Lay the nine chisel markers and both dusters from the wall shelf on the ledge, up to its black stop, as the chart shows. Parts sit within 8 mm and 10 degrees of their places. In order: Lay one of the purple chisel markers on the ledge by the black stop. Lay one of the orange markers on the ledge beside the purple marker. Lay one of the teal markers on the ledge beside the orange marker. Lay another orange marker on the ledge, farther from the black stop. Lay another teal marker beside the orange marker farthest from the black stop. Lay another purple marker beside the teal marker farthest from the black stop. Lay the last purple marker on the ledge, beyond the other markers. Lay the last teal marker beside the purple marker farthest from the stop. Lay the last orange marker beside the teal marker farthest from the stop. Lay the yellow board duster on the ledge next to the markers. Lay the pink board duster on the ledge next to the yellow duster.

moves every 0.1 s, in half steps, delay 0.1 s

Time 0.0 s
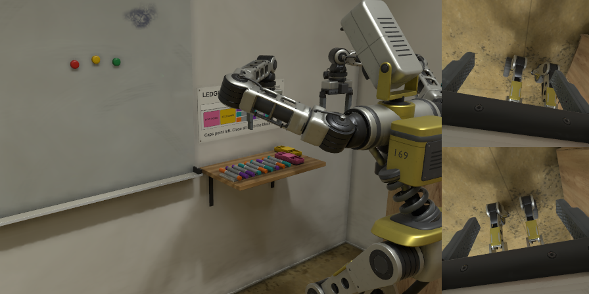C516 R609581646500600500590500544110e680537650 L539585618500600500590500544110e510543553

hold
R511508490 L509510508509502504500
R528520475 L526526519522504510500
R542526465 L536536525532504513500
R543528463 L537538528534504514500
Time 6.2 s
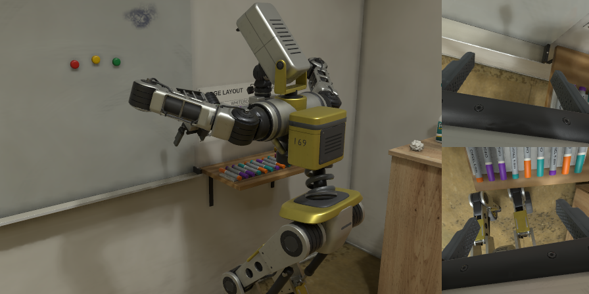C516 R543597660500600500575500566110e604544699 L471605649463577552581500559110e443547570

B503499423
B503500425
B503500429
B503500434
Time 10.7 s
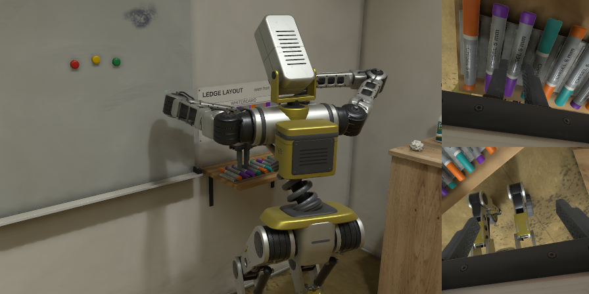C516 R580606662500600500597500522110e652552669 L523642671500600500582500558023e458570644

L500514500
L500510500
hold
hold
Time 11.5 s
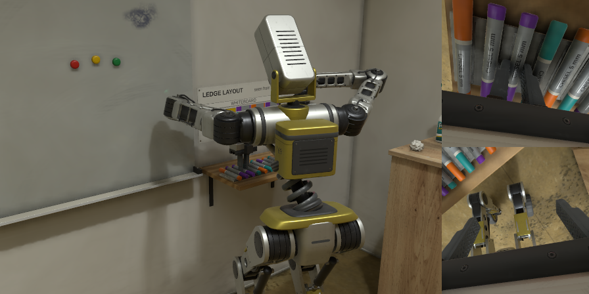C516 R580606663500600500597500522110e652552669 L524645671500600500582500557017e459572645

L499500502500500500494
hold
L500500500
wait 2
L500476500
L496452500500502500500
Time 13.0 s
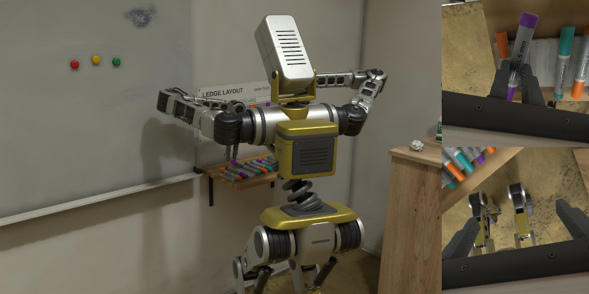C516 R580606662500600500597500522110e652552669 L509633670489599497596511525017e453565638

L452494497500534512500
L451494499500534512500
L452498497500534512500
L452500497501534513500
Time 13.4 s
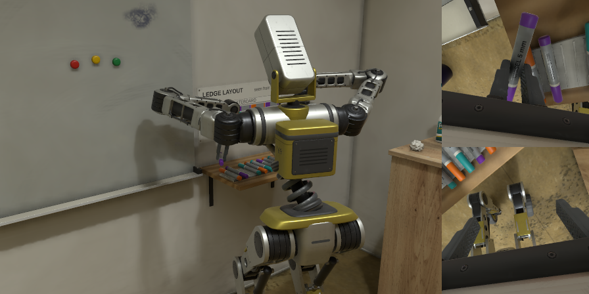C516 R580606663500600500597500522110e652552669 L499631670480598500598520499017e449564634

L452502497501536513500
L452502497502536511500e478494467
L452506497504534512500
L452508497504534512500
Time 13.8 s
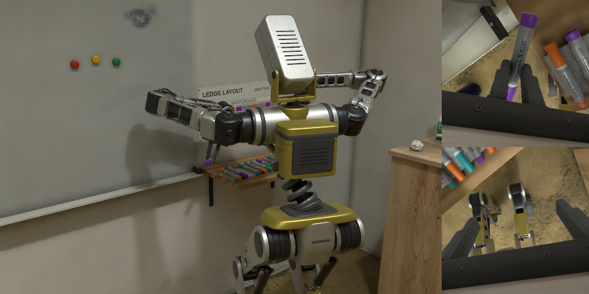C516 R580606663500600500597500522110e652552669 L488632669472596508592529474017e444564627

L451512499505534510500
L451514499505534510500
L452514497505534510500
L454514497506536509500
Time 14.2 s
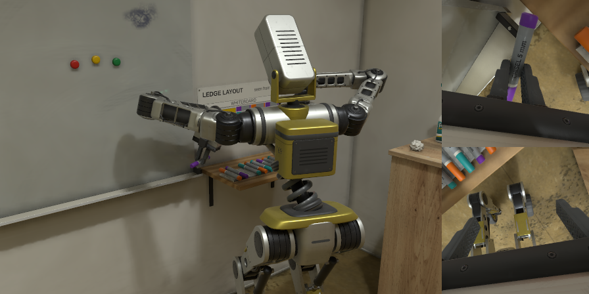C516 R580606662500600500597500522110e652552669 L477634668468593519580537452017e438566617

L452516497509536508500
L452516497509534508500
L452516497509534508500
L454514497509532508500
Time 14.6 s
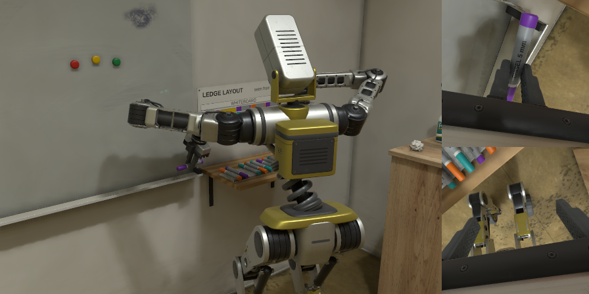C516 R580606662500600500597500522110e652552669 L467638668469589533562545436017e432570603

L473508497504520505500
L491502499
hold
hold
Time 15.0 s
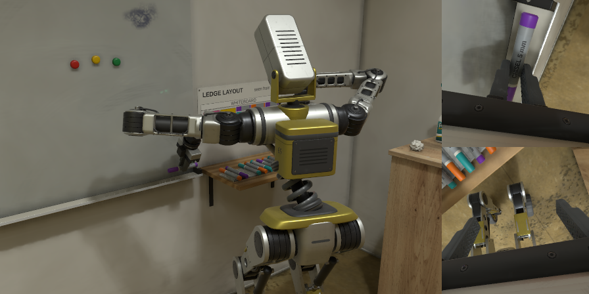C516 R580606663500600500597500522110e652552669 L461640667471587541549550429017e430574593

L496514507502500501500
L492528516
L491532518
L495528516501500498500
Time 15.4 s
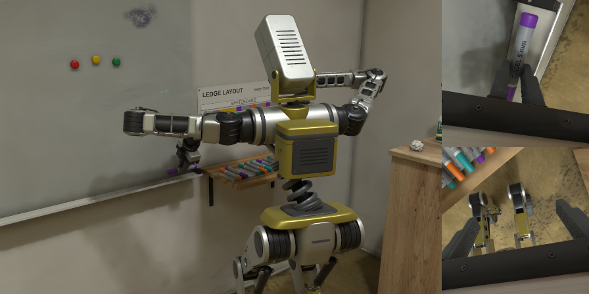C516 R580606662500600500597500522110e652552669 L460643669471586541549550429017e431574594

L500522512
L501514510
hold
L502502501500500500510
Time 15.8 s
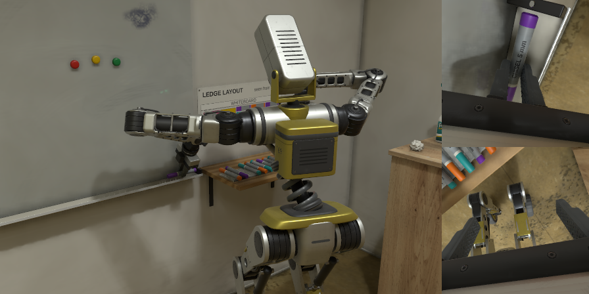C516 R580606663500600500597500522110e652552669 L459647672471586541549550429017e431575598

L500500500500500500506
hold
hold
hold
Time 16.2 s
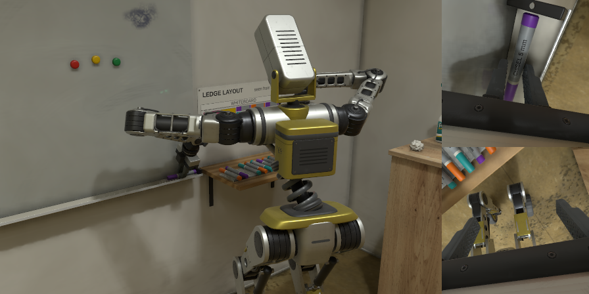C516 R580606663500600500597500522110e652552669 L459648672471586541549550429023e431575598

hold
hold
L508474491
L520450484498498499500
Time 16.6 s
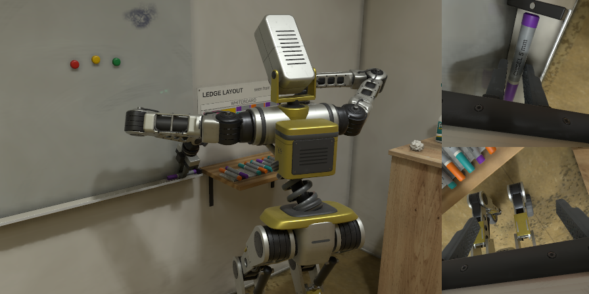C516 R580606663500600500597500522110e652552669 L459648672471586541549550429023e431575598

L540450493497486498500
L561466506493474496500
L571478515491468492500
L574482519491466492500
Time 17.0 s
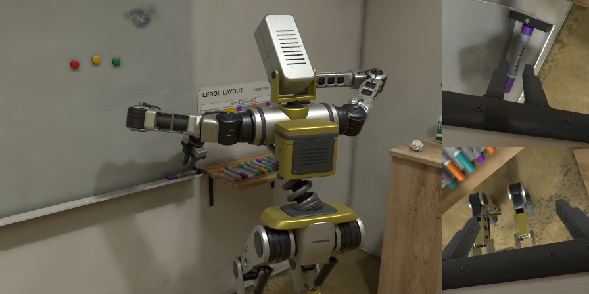C516 R580606662500600500597500522110e652552669 L468638671469588536557548433023e433572604

L575486520491464492500
L576486518492464490500
L576486518495466490500
L575488520495466490500e554488571
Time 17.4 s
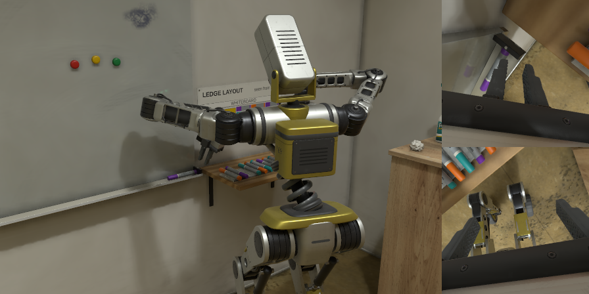C516 R580606663500600500597500522110e652552669 L484635675468592522576539448023e442568626

L575490520495466490500e557486563
L575490520495466490500e554498556
L574492519496466488500e551506550
L574496519498466489500e552506545
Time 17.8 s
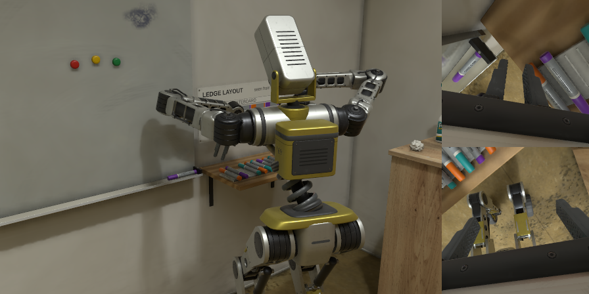C516 R580606663500600500597500522110e652552669 L500632679470595510590531469023e454566640

L574500519498466489500e557504541
L575502520499466487500
L575502520501464487500
L574504519500464488500
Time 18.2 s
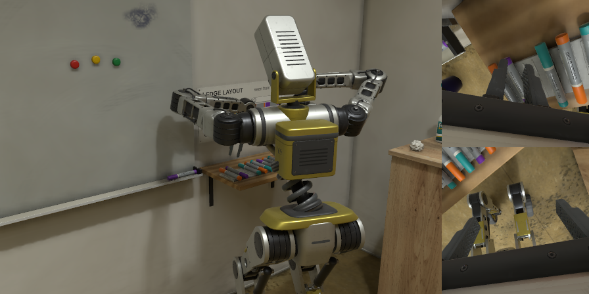C516 R580606663500600500597500522110e652553669 L517632684477597501597523493023e466568649

L574510519500466488500
L575512520503466488500
L575512520503466488500
L575512520503466488500e550510518
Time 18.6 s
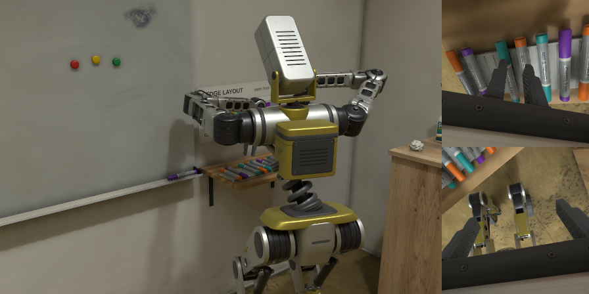C516 R580606663500600500597500522110e652553669 L533634688486599497597514520023e477571655

L574514519505466489500
L572514520506466490500
L572512520506466490500
L567510517506470490500
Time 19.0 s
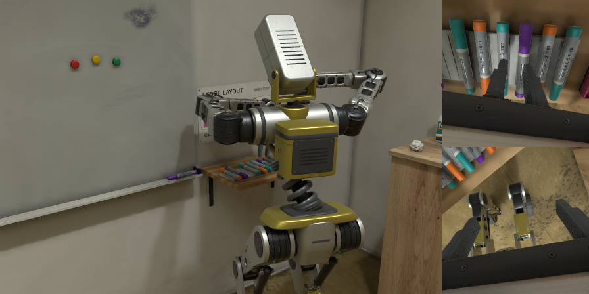C516 R580606662500600500597500522110e652552669 L549636692495600498589506545023e489574659

L541506510504482493500
L513504501502494497500
L502500501
hold
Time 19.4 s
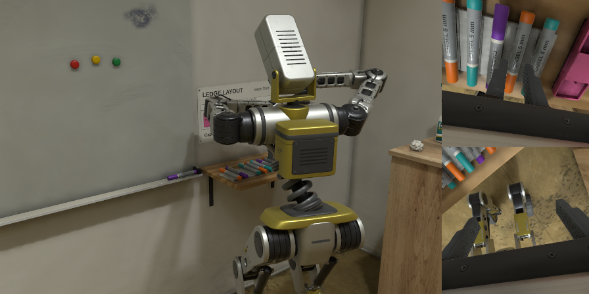C516 R580606662500600500597500522110e652552669 L558638695500600500582500557023e495576660

L499502502
L499518502
L501534503
L502532501
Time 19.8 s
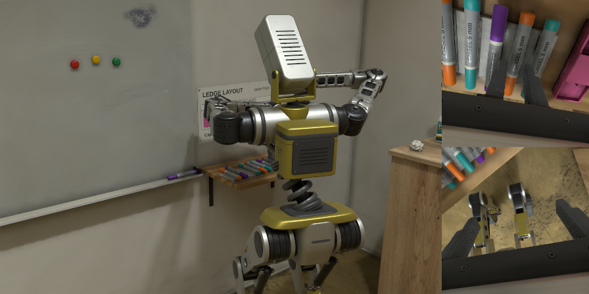C516 R580606662500600500597500522110e652552669 L558640695500600500582500557023e495577660

L501524498
L500516500
L499510502
hold
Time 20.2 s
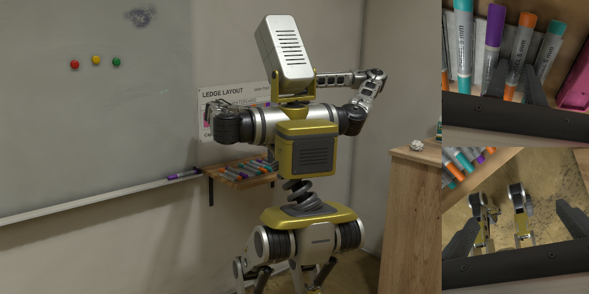C516 R580606663500600500597500522110e652552669 L559645695500600500582500557023e496580660

hold
L500500500500500500489
hold
hold
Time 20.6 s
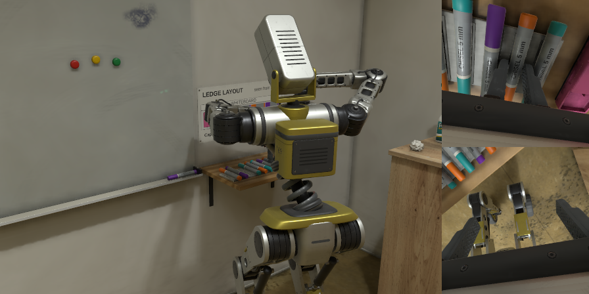C516 R580606663500600500597500522110e652552669 L558645695500600500582500557017e496581660

hold
hold
L500500500500500500494
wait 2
L500474500e497480501
L495452497500502500500e491468499
L475448491498512503500e481468497
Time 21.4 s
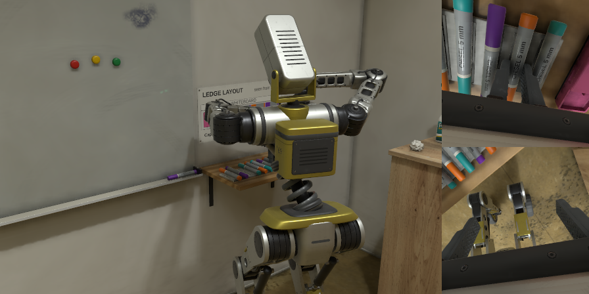C516 R580606663500600500597500522110e652552669 L558644695500600500582500557017e496579660

L452462486496522507500e464474493
L436474481495530508500
L429482478494534510500
L425492476494536513500
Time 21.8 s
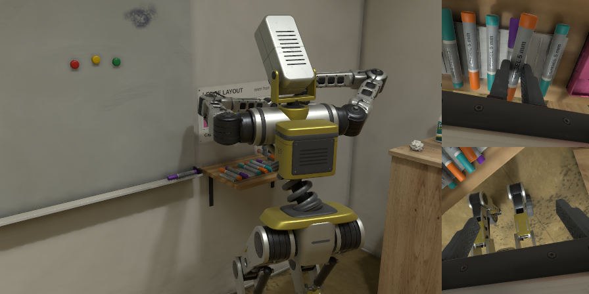C516 R580605663500600500597500522110e652552669 L549634692496600499590504544017e488573659

L424490477495536511500
L424490477497534512500
L424492477497534512500e450480478
L425494476499536513500
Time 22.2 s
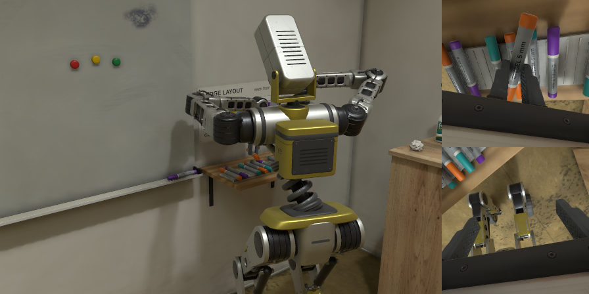C516 R580606662500600500597500522110e652552669 L533632687487599498597513519017e477571655

L427494477500536512500
L425498476500534512500
L424500477500534512500
L424502477501534513500
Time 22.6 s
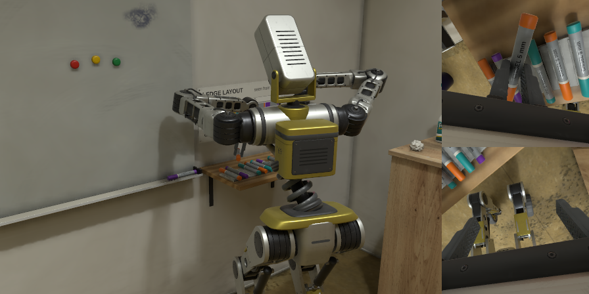C516 R580606663500600500597500522110e652552669 L517631682478598502597522492017e465568649

L426504478503534514500
L427506477503534514500e449488453
L425508476502536511500
L424510477505536510500
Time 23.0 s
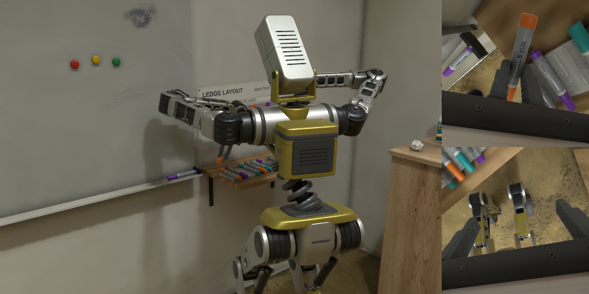C516 R580606663500600500597500522110e652553669 L500632677471595511589531468017e453566639

L424514477505534510500
L427514477505534510500
L427516477508534510500
L424516477508534510500
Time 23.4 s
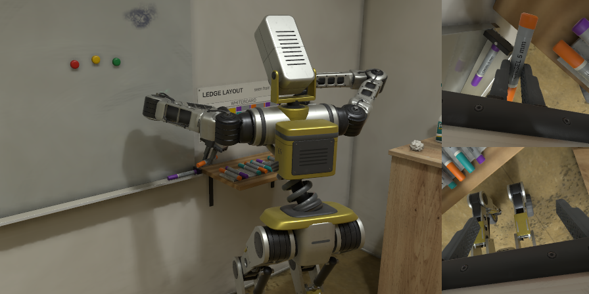C516 R580606663500600500597500522110e652553669 L484635672468592523575539447017e441568624

L424516477508534510500
L427514477509534508500
L436514478507532507500
L459508486504520505500
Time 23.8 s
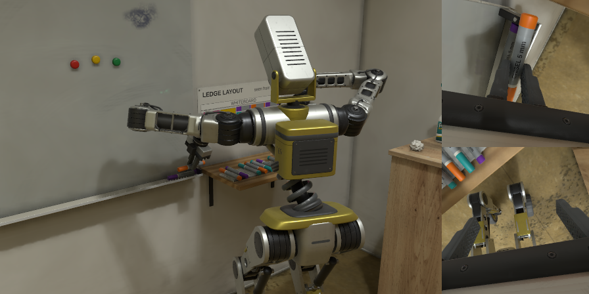C516 R580606663500600500597500522110e652553669 L468638667470588537557547433017e431574600

hold
hold
hold
L496514507e500496507
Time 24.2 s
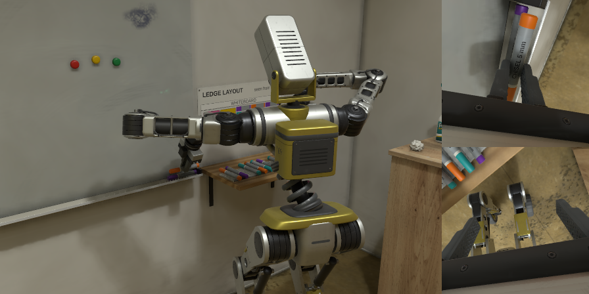C516 R580606663500600500597500522110e652553669 L463639665471587541549550429017e430576591

L492528512e502498516
L492532516e499500516
L496528514
L496520514
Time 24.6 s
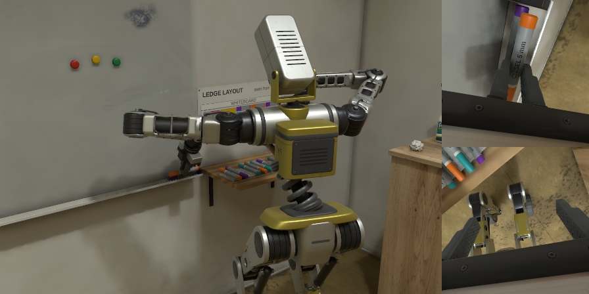C516 R580606663500600500597500522110e652552669 L461644667471587541550550429017e430576594

L497514512
L496506514
L496502514
L499500509
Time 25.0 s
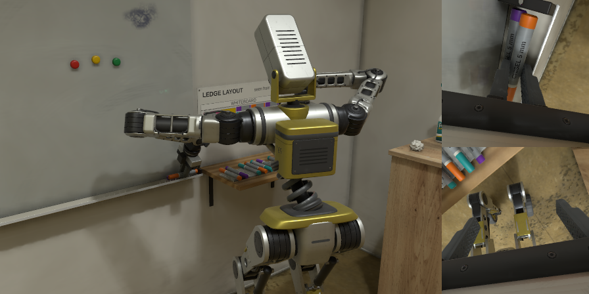C516 R580606662500600500597500522110e652552669 L461647670471587541550550429017e431576597

L501500503500500500510
L500500500500500500506
hold
hold
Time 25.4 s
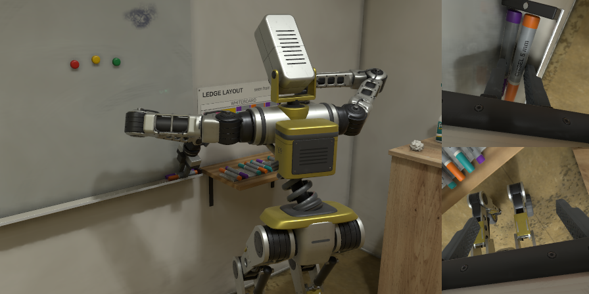C516 R580606662500600500597500522110e652552669 L460647671471587541550550429023e431576598

hold
hold
L506474490
L518452483500498500500
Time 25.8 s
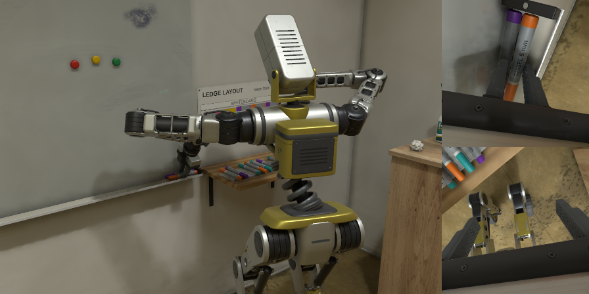C516 R580606663500600500597500522110e652552669 L461647671471587541550550429023e431576598

L542450494498486496500
L563464509493474493500e521468585
L577476521490468494500
L580482523492466495500
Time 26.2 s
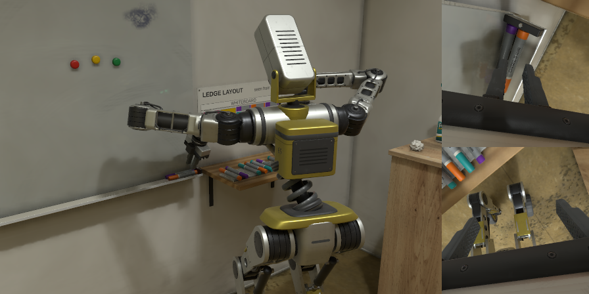C516 R580606663500600500597500522110e652552669 L471637671469589534560546434023e433572604

L582486524494466491500
L579486525492466490500
L579486525493464488500e560484581
L580488523495464490500
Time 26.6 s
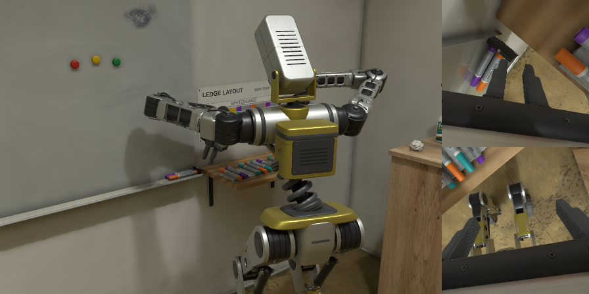C516 R580606663500600500597500522110e652552669 L488634676468592520578538450023e443568628

L580488523495466490500
L580492523496466488500
L579494525496466488500
L579496525498466489500
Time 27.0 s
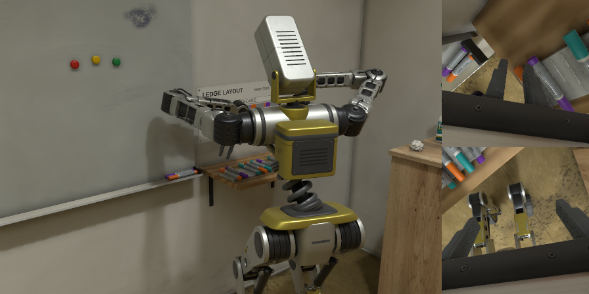C516 R580606663500600500597500522110e652553669 L506632681472595509591530472023e457567642

L579498525498466489500
L579500525499466487500e560506536
L579504525500466488500e560504532
L579506525501466487500
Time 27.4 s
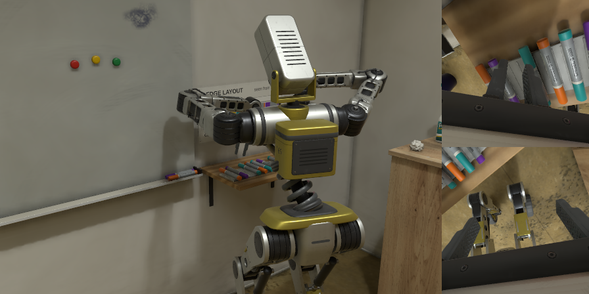C516 R580606663500600500597500522110e652552669 L523632687479598500598521496023e470568652

L580508523501466487500
L578510524503464488500
L579512525503464488500
L579514525503466488500
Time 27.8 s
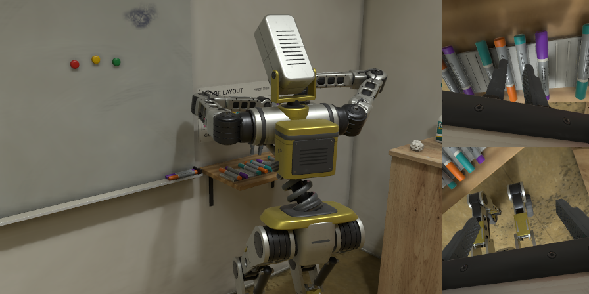C516 R580606662500600500597500522110e652552669 L540633692488599497596513523023e483571657

L579514525505466489500
L580512523506466490500e563510509
L576512523506466490500e562506507
L570512521506470490500
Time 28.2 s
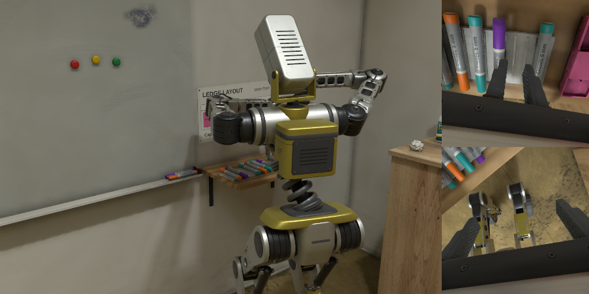C516 R580606663500600500597500522110e652552669 L558636697496600498588504548023e497575660

L542506513504482493500
L514500504
hold
hold
L502520501
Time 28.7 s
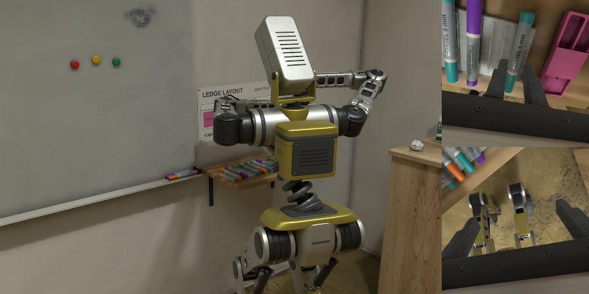C516 R580606663500600500597500522110e652553669 L565638700500600500582500557023e505577661

L501536503
L501534503
L499524502
L500516500
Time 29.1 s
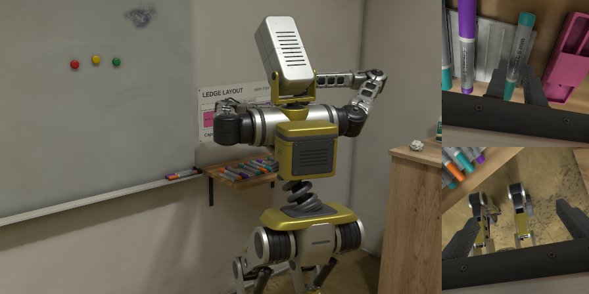C516 R580606663500600500597500522110e652553669 L565643700500600500582500557023e505580661

L500508500
hold
hold
L500500500500500500489
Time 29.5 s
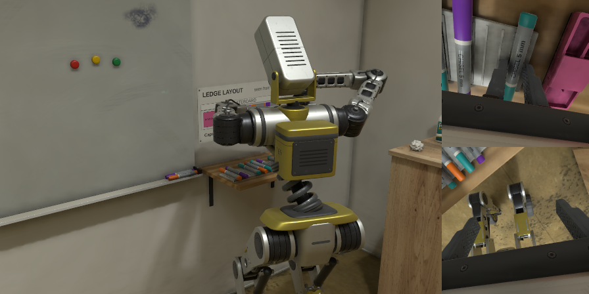C516 R580606663500600500597500522110e652553669 L566645700500600500582500557023e505581661

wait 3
L500500500500500500494
hold
hold
L498476499
L494454498500502500500
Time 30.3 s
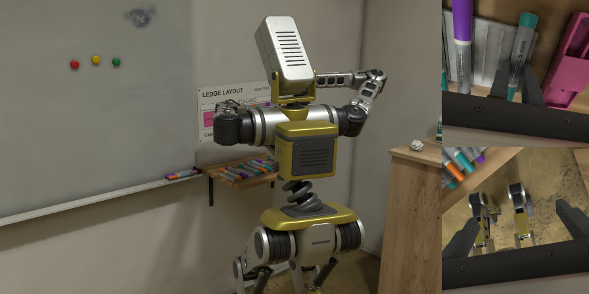C516 R580606663500600500597500522110e652553669 L566645700500600500582500557017e505581661

L475450491498512503500
L453460481497522505500
L432472476496528507500e441472495
L422484474495534508500
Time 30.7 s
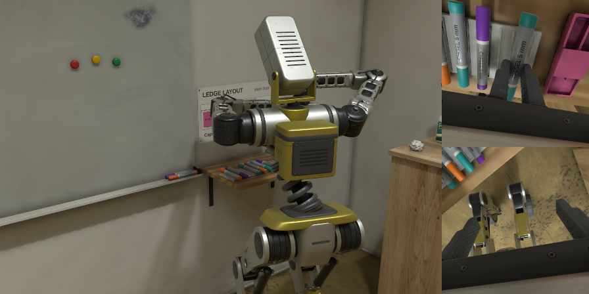C516 R580606663500600500597500522110e652553669 L560636698498600499587502550017e500576661

L420490472496536509500
L420492472496536509500
L419490471496536509500
L419492471497534508500
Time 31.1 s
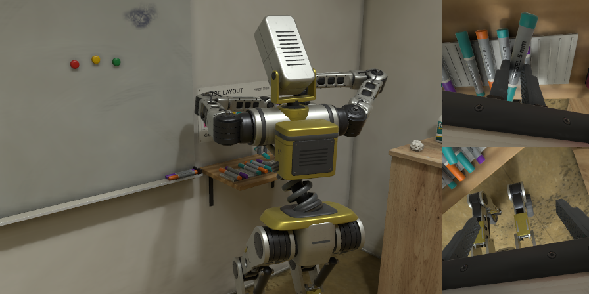C516 R580606663500600500597500522110e652553669 L543633692492600498596508526017e485572658

L421494471499534509500e438484474
L421494471498536511500e438482470
L420496472499536509500e441486467
L419500471501534510500
